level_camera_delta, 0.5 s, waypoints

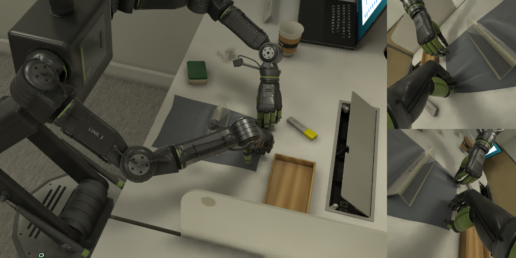R 240 1245 1175, 9 100 -1, 42 -3 91, 32, tips 15 23 125, 21 70 126, 4 70 125, -13 72 122, -28 73 109. L 285 1254 1325, 7 100 -4, 11 3 99, 0, tips 14 -36 126, 20 -49 125, 3 -47 126, -13 -46 122, -28 -49 109. Base. Camera 2020, 4 70 72, 100 -5 0

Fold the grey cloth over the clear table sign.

R497494492500500499503t500499500i500502499m500502500r500500500l500502499 L500504501500500500500t502484495i499507497m501503498r500500500l500499500 B500500500
